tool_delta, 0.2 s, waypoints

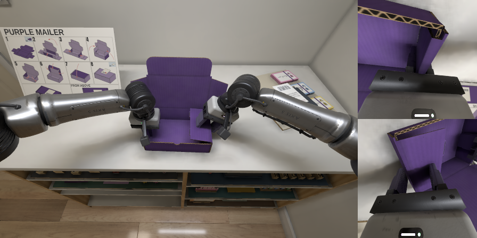R 96 447 328, -45 89 2, -89 -45 4, 52. L -113 505 338, 0 100 1, -100 0 4, 9. Base. Head 1 52. Camera 523, 0 79 61, 100 0 0

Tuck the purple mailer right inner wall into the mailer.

R501499510521500500500 L501498502500501501491 B500500500 E501500
